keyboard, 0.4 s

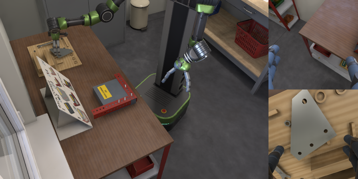R -497 1165 1424, -5 100 -8, 22 -6 -97, 118, tips 0 -68 146, 12 68 147, -12 67 147. L 274 1015 957, -26 77 -59, -85 11 52, 126, tips 0 75 145, 12 -74 147, -12 -74 147. Base. Camera 1229, 3 74 67, 100 -4 0

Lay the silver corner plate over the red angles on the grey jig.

R> d9 f23 s1 i2 e5 l1
